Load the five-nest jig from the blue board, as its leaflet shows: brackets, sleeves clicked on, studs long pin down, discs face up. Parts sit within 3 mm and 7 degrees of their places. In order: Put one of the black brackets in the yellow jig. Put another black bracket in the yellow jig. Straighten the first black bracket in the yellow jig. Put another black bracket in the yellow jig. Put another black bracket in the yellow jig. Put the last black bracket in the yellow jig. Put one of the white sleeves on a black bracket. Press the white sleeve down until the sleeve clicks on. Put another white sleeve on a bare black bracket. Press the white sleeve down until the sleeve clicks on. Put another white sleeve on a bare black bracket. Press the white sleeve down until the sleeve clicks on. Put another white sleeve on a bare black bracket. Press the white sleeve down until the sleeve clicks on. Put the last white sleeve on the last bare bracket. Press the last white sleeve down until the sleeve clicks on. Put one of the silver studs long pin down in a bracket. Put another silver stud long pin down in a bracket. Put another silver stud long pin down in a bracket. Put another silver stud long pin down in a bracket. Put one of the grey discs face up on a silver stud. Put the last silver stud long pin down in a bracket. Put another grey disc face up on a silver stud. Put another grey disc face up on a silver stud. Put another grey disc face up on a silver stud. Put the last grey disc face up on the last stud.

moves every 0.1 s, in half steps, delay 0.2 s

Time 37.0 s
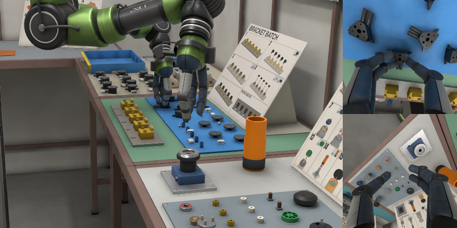C516 R515580525500600500532500595038t500472645i512527647m488527647e439543562 L497621697500600500534500406020t500519645i512478647m488486644e419543673

Lt500501500i500499500m500499500
L498498499t500502500i500498500m500498500
Lt500503500i500497500m500496500
L497494501t500504500i500496500m500495500
L497488501t500506500i500494500m500491501
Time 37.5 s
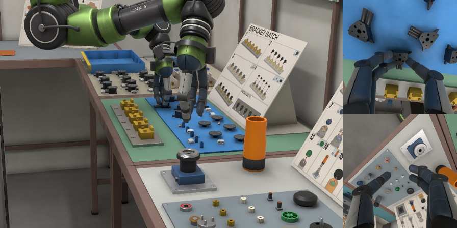C516 R515580525500600500532500595038t500472645i512527647m488527647e439543562 L497621697500600500534500406023t500521645i512477647m488485644e419543673

L497468501t500505500m500491502
L498444499t500504500i500499500
L500434500m500496501
L498440499500502500500
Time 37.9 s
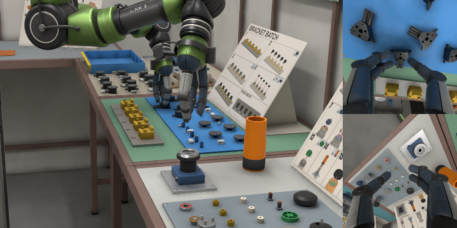C516 R515580525500600500532500595038t500472645i512527647m488527647e439543562 L497619697500600500534500406036t500527645i512471647m488476646e418543672

L498472499m500498500
L498508499
L498532499
L500538500
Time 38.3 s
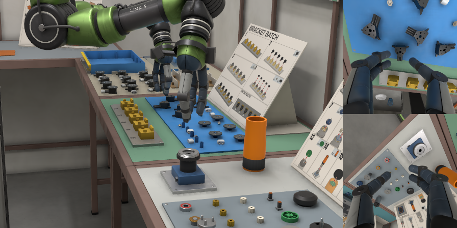C516 R515580525500600500532500595038t500472645i512527647m488527647e439543562 L497611697500600500533500406039t500529645i512472647m488473646e417543672

L497530501
hold
L497506501
hold
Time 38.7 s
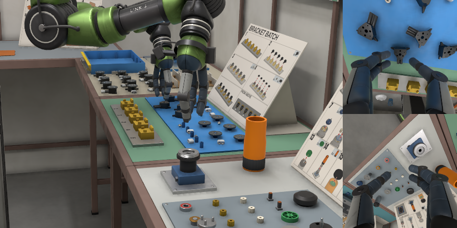C516 R515580525500600500532500595038t500472645i512527647m488527647e439543562 L497616697500600500533500406039t500529645i512472647m488473646e418543672

hold
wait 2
L500500500500498500500
L499502502500496500500
L500506504500492500500
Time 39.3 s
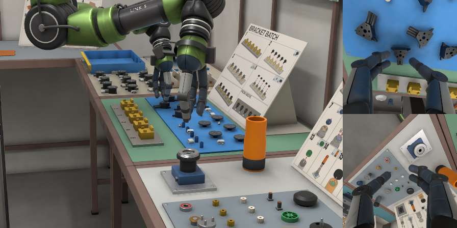C516 R515580525500600500532500595038t500472645i512527647m488527647e439543562 L497617697500600500533500406039t500529645i512472647m488473646e418543672

L500512504500490500500
L498518504
L499520502
L499518502500498500500
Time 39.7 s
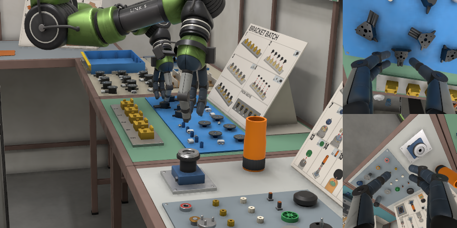C516 R515580525500600500532500595038t500472645i512527647m488527647e439543562 L498619698500600500537500407039t500529645i512472647m488473646e418543672

L500514500
hold
hold
hold
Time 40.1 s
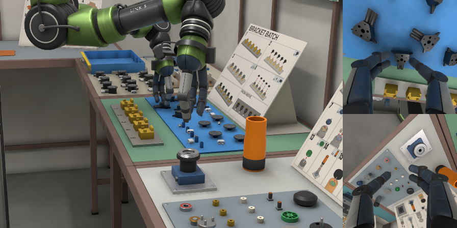C516 R515580525500600500532500595038t500472645i512527647m488527647e439543562 L498621698500600500538500408039t500529645i512472647m488473646e419543673

hold
Lt500492500i500509500m500508500
Lt500499500i500502500m500501500
Lt500494499i500505499m500504500
Lt500499500i500501499m500505500
Lt500500501i500501500m500505500
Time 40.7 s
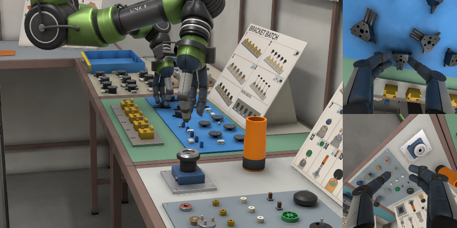C516 R515580525500600500532500595038t500472645i512527647m488527647e439543562 L498621698500600500538500408032t500525645i512476647m488476646e419543673

Lt500502500m500505500
Lt500499500m500502500
Lt500493498i500504499m500503499
Lt500497500i500504500m500503500
